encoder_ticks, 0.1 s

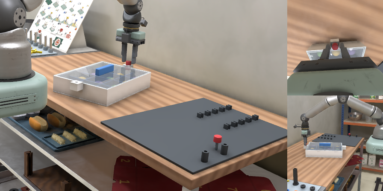R joints -25 59 -12 67 13 55 -8, 666 206 87, 0 0 -100, 33 -95 0, 34. Torso joints 588. Base. Camera -457 -1086 499, 65 69 -31, 74 -66 8
1765,2716,1906,2811,2195,2678,1955,34,588,0,0,2048

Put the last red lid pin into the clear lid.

1766,2693,1905,2818,2191,2695,1954,34,588,0,0,2048
